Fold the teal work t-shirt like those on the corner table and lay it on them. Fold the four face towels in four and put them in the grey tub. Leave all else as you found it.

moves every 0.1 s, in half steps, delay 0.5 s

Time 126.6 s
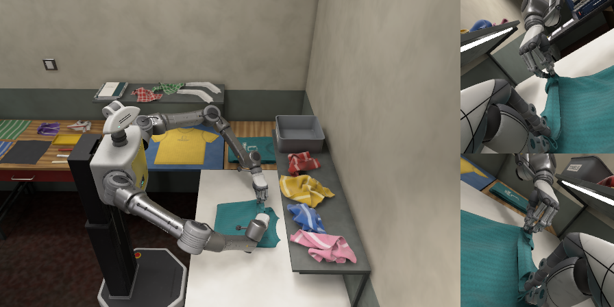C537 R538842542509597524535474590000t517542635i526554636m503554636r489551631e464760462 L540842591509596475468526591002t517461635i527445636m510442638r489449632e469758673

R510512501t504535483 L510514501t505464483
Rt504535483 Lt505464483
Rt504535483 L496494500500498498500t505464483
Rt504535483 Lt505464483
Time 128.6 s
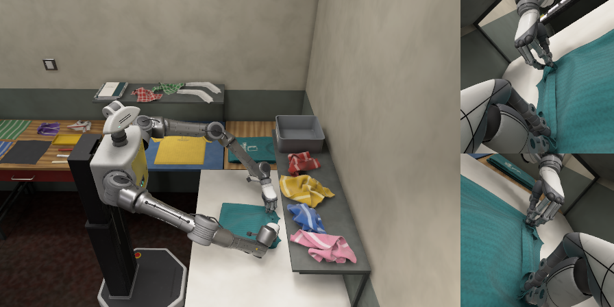C537 R549860541505599513538486591000t517542635i526554636m503554636r489551631e471771480 L552860591505599487465514592002t517461635i527446636m510442638r489449632e475770653

R496496496t497480500i498522500m501518500r500520500 L498496504t497518500i501481500m500481498r500479500
R496496496t496476501i499519499m500516499r500511498 L498496504t497520500i499482499m499482499r500486500
R498494494t498488501m500513500r500509499 L496496504t498511500i499490499m499492500r500491499
Ri500503499m500506500 L496496504t500502500i500496499r500494500
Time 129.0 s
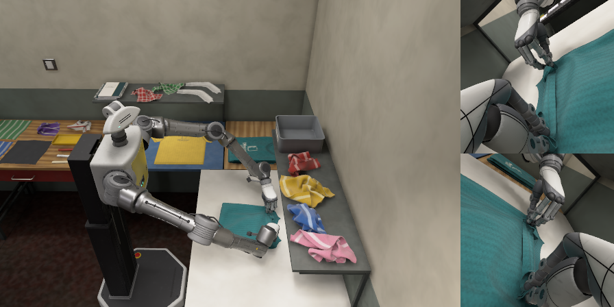C537 R550860541505599513538486591000t517543635i527555636m505555636r489553632e471771480 L552860591505599487465514592002t517461635i524444636m508442638r489447631e475770653

R496496496t500501500 L496496504m500501500r500496500
R496496496 L496496506
R496496496 L496496506i500501500
R496496496 L496496504
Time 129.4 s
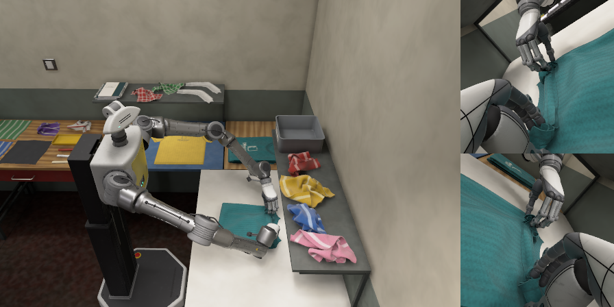C537 R550860540505599513538486591037t514523634i525578636m506575635r489575632e470771479 L553860593505599487464514592039t514477634i525423636m507421635r489426632e475769654

R498496496 L496496504
R498496496 L496496504
hold
hold
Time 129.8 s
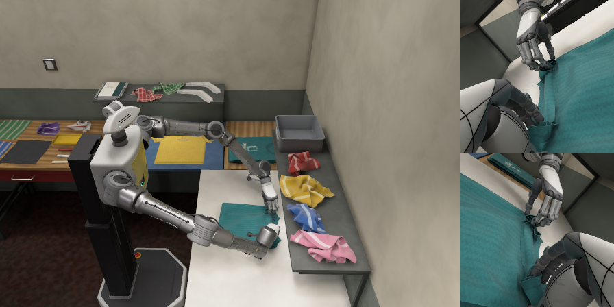C537 R550860539505599513538486591040t514523634i525579635m506579635r489579632e470771478 L553859594505599487464514592040t514477634i525421635m506421635r489421632e475769655

hold
hold
hold
L494496500
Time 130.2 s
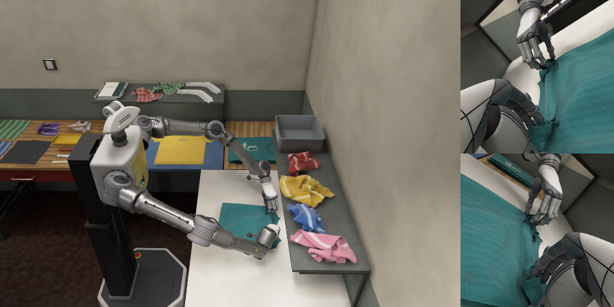C537 R550859538505599513538486591040t514523634i525579635m506579635r489579632e470770478 L553859594505599487464514592040t514477634i525422635m506421635r489421632e475769655

hold
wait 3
R488468497510504495500 L486466505492496497500
R477438494518508493500 L474436508483492493500
R459434487514514493500 L453434511485484493500
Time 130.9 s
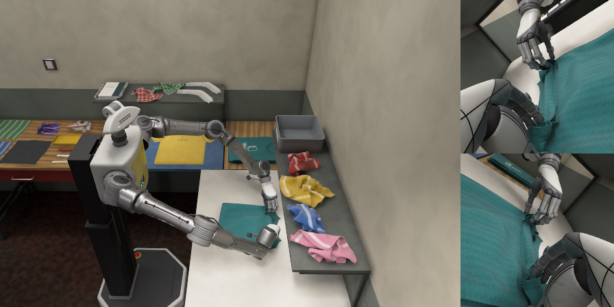C537 R550859538505599513538486591040t514523634i525579635m506579635r489579632e470770478 L552859594505599487464514592040t514477634i525422635m506421635r489421632e475768656

R443450486508520497500 L435452513492478497500
R435462485504526500500 L425462515496476498500
R435470487502526500500 L427470515498476500500
R457480491502516500500 L455482509498486500500
L484494503
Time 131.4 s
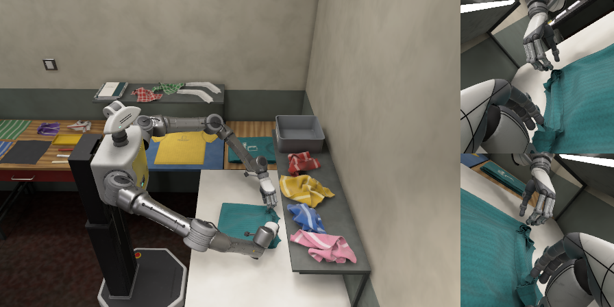C537 R547851537510598519541478588040t514523634i525579635m506579635r489579632e467767470 L549851595509598480461522589040t514477634i525422635m506421635r489421632e473764664

L498502500500500502500
R500502502 L500502498
hold
hold
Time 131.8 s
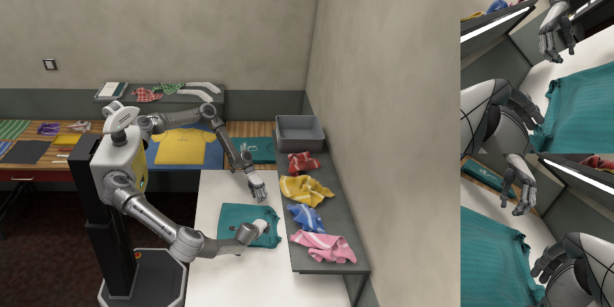C537 R534844534514597519556476579040t514523634i525579635m506579635r489579632e458760453 L535843598514597480446524581040t514477634i525422635m506421635r489421632e463759684

hold
R498496500
R498496500
hold
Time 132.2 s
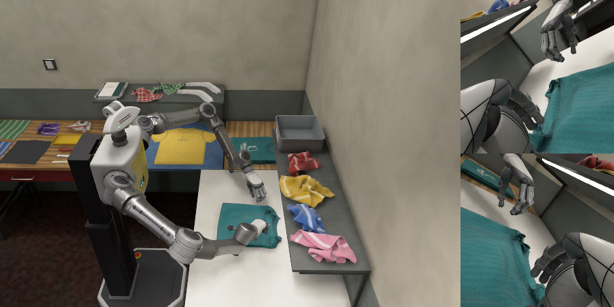C537 R534844534514597520557476579040t514523634i525579635m506579635r489579632e457760452 L535843598514597480445524580040t514477634i525422635m506421635r489421632e462759685

hold
R493498515496488500500t500498500i500502500m500502500r500503500 L482490523500498500500t500502500i500498500m500498500r500498500
R490500527494474500500t499495500i500505500m500505500r500506500 L465482547500496500500t499505500i500494500m500495500r500494500
R488498533492470503500t499492500i500508501m500509501r500509500 L460480559t499508500i500491500m500492500r500491500
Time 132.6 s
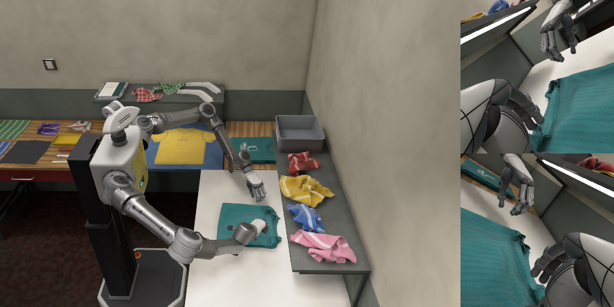C537 R533843534514597520557476579040t514523634i525579635m506579635r489579632e457760452 L534843598514597480445524580040t514477634i525422635m506421635r489421632e462759685

R486498535492470503500t498490499i500510500m500510500r500510500 L460480559500496500500t498510499i500490500m500490500r500490500
R488500533492470503500t498489500i500511500m500511500r500511500 L462480557500496500500t498511499i500490500m500489500r500490500
R488502531494468502500t498489500i500511500m500510500r500511500 L462480553498496500500t498511500i500489500m500489500r500490500
R488500531494468502500t498489500i500511500m500511500r500510500 L462480553498496500500t498511500i500489500m500490500r500489500
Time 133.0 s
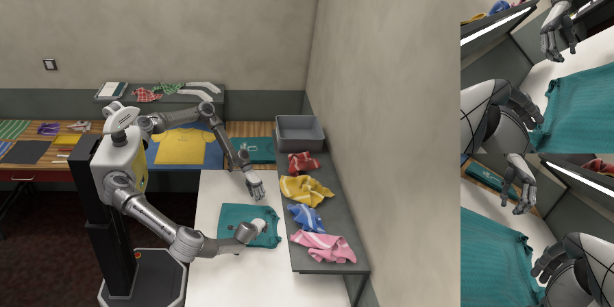C537 R533843536513597519552477582042t514522634i525580635m506580635r489581632e458759453 L532842602514597481445524580042t514478634i525421635m506420635r489420632e461758687

R488498531492470503500t498489500i500510500m500510500r500510500 L460482555500496502500t498511500i500489500m500490500r500489500
R488498533492470503500t498489500i500510500m500511500r500510499 L462480555t498510500i500490500m500490500r500489500
R488500533492470503500t498490499m500510500r500510499 L460480553500496500500t499507500m500493500
R488504531494470502500i500503500m500507500r500507500 L457482549m500496500
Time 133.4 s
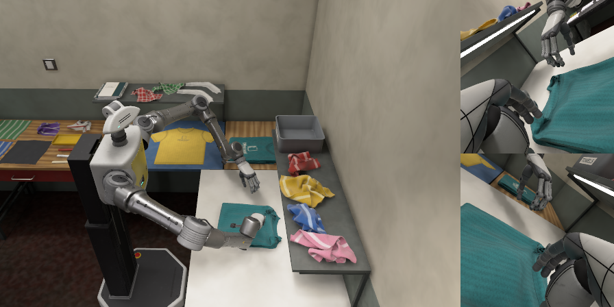C537 R530844543507598516532483593068t512509634i525593635m506593635r489594632e464755461 L524838614515597481442524578067t512491634i525408635m507407635r489407632e451755698

R486504531494470500500i500504499r500504500 L451484544498496500500
R486506531494470498500 L444486534498496498500
R486506533494468498500 L438488529496494496500
R486508533494468498500i500501500 L434488525496494496500
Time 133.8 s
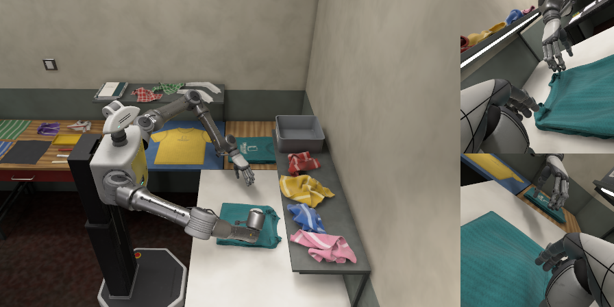C537 R528844550502599512509488599097t509494634i525608636m506607636r489607631e470752471 L516834626516597481440525576096t510505634i525393635m507394635r489392632e440750707

R484508531494470498500 L434490525496496496500
R486508531494470498500 L435490523494496496500
R486508531494470498500 L435490523494496496500
R484508531494470498500 L434490525496494496500
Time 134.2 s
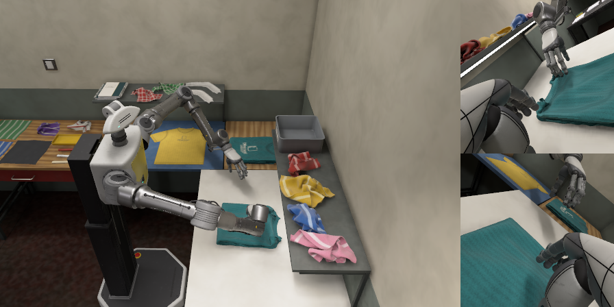C537 R526846557500600508486492599104t509490633i525612635m506612636r489613631e474753482 L506831636518596480438527574099t509507634i525392635m507391635r489391632e427748715

R486506529496472498500 L437490523496496496500
R491502519498482498500 L459494513
R494500504
L498500498500498500500
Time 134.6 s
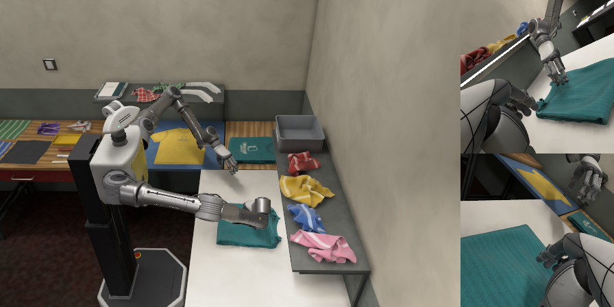C537 R523848565499600503463497593104t509490633i525613635m506612636r489613631e477755494 L492828641521595477436531570099t509507634i525392635m507391635r489391632e409751722

hold
L498498498
hold
Rt499496499i500505498m500503499
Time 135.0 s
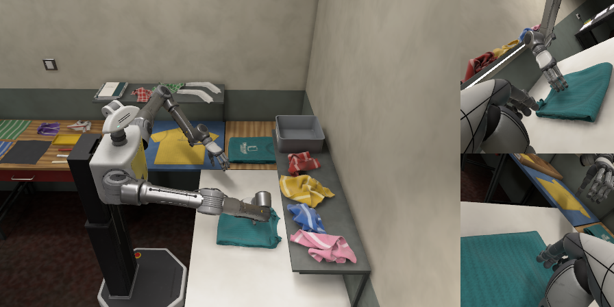C537 R521849570500600500448500586104t509490633i525613635m506612636r489613631e478758504 L482827646524594476435534568099t509507634i525392635m507391635r489391632e393753725

Rt498487494i500516491m500511494r500506497
Rt498478488i500521486m500520486r500517490
Rt498478485i500520483m500526480r500525483
R498498498t499485489i500515486m500516486r500522481
